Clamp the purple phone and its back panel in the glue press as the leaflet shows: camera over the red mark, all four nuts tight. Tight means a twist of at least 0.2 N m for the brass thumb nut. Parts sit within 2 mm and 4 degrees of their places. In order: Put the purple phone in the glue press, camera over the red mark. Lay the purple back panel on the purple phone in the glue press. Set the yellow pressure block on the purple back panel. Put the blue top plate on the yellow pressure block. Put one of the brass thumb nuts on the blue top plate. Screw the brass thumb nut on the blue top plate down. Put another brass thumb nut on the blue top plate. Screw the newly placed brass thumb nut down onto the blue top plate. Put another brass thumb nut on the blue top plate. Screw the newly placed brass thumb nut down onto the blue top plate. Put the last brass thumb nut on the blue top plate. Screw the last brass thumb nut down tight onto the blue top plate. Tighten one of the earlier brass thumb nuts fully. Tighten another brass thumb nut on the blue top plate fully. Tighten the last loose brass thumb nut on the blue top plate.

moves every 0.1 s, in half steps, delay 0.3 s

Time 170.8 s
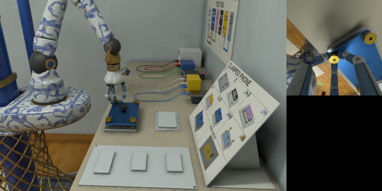C523 R467613504501600501518500402020t500482647i516509646m485510646e417489522

R500498500500614500500t500507497i491495496m506493497
R500498500500592500500t500503499i497498499m502498499
R500498500500564500500t500499500i501500500m500501500
R500498500500536500500i501501500m499501500
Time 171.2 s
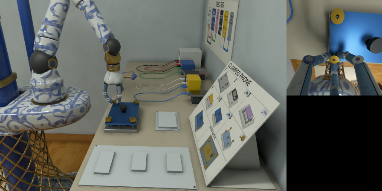C523 R467613504501600501434501425020t500482647i515508646m484509646e417493533

R500500500t500498500i501501500m499501500
Rt500498500i502501500m498501500
Rt500496500i503502500m496502500
Ri503502500
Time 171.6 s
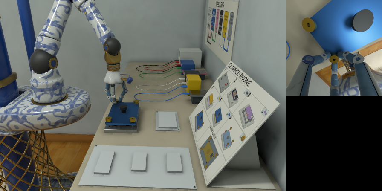C523 R467613504501600501409501458024t500480647i517509647m483511646e417495538

Ri503502500m498501500
Rt500500499i500501500m500499500
R500498497500470500500t500498500i502502500m498500500
R501496496500426500500t500498500
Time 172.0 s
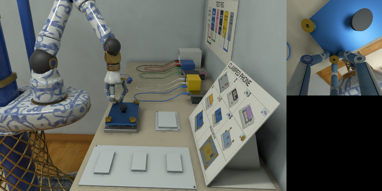C523 R467613504501600501409501458031t500476647i520511647m480512646e417495538

R501496496500398500500m498501500
R501498498500392500500
R500498500500390500500
R500498500500390500500e498486463
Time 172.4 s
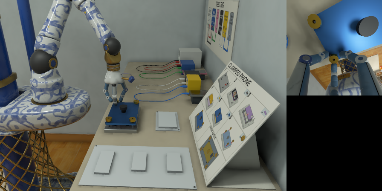C523 R467612504501600501431501428035t500475647i522513647m478512646e417491530

R500500500500392500500
R499500502498390499500
R500500500498390499500
R500500500500392500500
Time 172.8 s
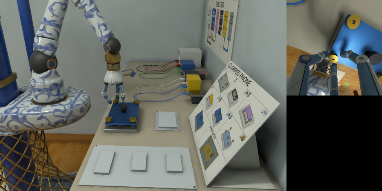C523 R467612504501600501507501400036t500474647i522513647m478513646e417488521

R502500501499392502500
R499498502500390500500
R499500502500390500500
R500500500500390500500
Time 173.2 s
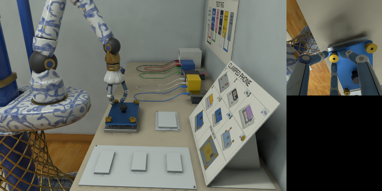C523 R467612504501600501579499439036t500474647i522513647m478513646e417487514

R500500500500390500500e503500490
R500500500500392500500
R500500500500392500500
R500500500500390500500
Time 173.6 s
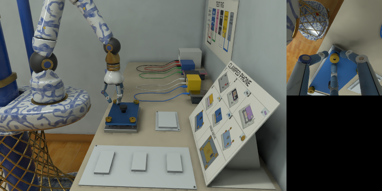C523 R467612504501600501598498519036t500474647i522513647m478513646e417486510

R500500500498390499500
R500500500498390499500
R500500500500390500500
R500498500500392500500
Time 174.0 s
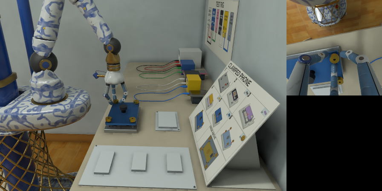C523 R467612504501600501552499586036t500474647i522513647m478513646e417486507

R500498500500398500500
R498500499500406500500
R500500500501430498500e500500500
R499500502501460498500
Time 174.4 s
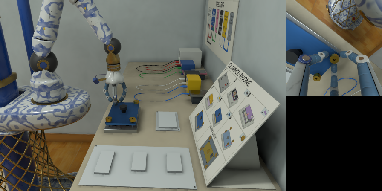C523 R467612504501600501471500596036t500474647i522513647m478513646e417485504

R499500502498480499500
R500500500500492500500
R500500500500498500500
hold
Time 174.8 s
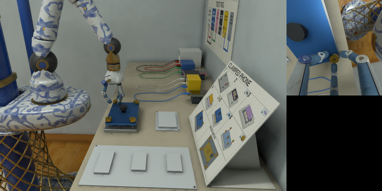C523 R467612504501600501432500574036t500474647i522513647m478513646e417485504

hold
Rt500504500i497498500m503499500
R500502500t500510500i492495500m507496500
Rt500512500i489494500m510494500
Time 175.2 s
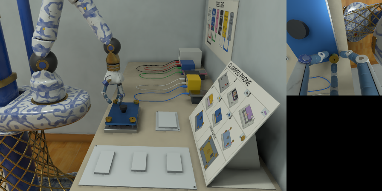C523 R467612504501600501431500572036t500474647i522513647m478513646e417485504

R500502500500504500500t500506500i495497500m509495500
R500500500500526500500t500500499i499499499m505497500
R500500500500550500500t500511494i487492492m511493493
R500502500502560501500t500521489i476486484m521487485
R501500498502564501500t500526486i470483479m526483480
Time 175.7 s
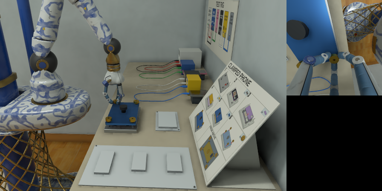C523 R467612504501600501434500575021t500482648i516510648m484510648e417485504

R501498498499564502500t500527484i469482477m528482478
R498498499499562502500m527480478
R498498499500562500500t500526485
R500498500500562500500
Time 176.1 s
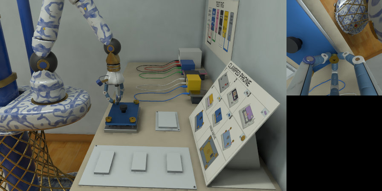C523 R467613504501600501474499597018t500483647i515509646m487510646e418486506

R500498500500562500500
R500498500500562500500
R500498500500562500500
R500498497502562501500
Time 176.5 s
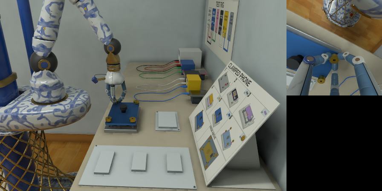C523 R467613504501600500521499598018t500483646i514509646m487510646e418486507

R500498497502562501500t500524487i473482481m524480481
R500498500500562500500t500520490i477484485m520482485
R500498500500562500500t500522488i474482482m522480482
R498498499500562500500t500522488i475484483m521481483
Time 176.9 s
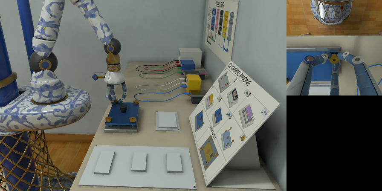C523 R467613504501600501564499577018t500484646i514510646m487510646e418486508

R498498499500562500500t500521489i476485484m519482485
R498498499500562500500t500523487i474483481m522480482e498502516
R500498497500562500500t500525485i471482478m525479479
R498498499500562500500t500527485i470481477m526478478
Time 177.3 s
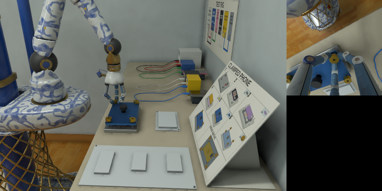C523 R467613504501600501592499539018t500483647i515509647m486510646e418486510

R498498499500564500500
R498498499500564500500t500526485m525478478
R500498500500562500500
R500498500500562500500
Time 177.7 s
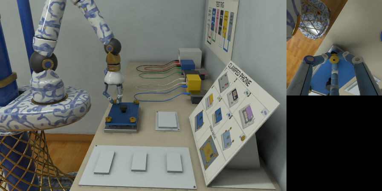C523 R467613504501600501600499492018t500483647i515508647m487510646e418487513

R500498500500562500500i469483477m523476478
R500498500500564500500
R500498500500564500500
R500498500498562499500
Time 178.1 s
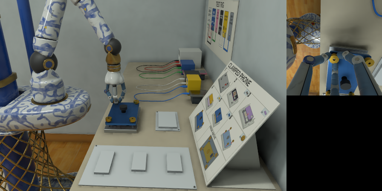C523 R467613504501600501585500447018t500483647i516507646m488510646e418487516

R501498498498562499500t501527484i467485477m522475479
R503498500500560500500e497506523
R503498500500546500500t501527484i466487477m520473479
R503498500498532499500
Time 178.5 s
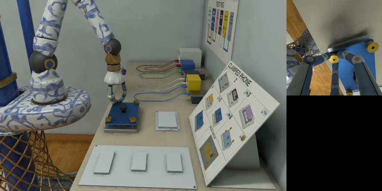C523 R467613504501600501551500414018t500482647i516506646m489511645e417488519

R500500500500498500500
hold
Rt501527484i466488477m519472479
hold
